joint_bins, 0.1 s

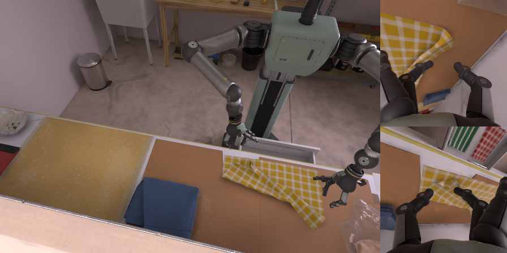R joints 94 53 -104 113 -63 -5 31, 528 -204 960, 19 21 -96, -47 88 10, 41, tips 0 -30 145, 23 103 129, 0 29 146, -23 102 130. L joints 94 37 -105 76 -53 1 -37, 728 214 986, 38 -21 -90, 91 25 33, 42, tips 0 31 145, 23 -102 129, 0 -29 147, -23 -102 129. Torso joints 791. Base. Camera 1230 -285 1979, -59 -14 -79, -23 97 1

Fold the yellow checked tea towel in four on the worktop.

128 125 128 125 126 129 129 84 128 128 128 128 128 128 128 128 128 128 128 128 128 129 130 132 123 127 138 85 128 128 128 128 128 128 128 128 128 128 128 128 128 128 128 128
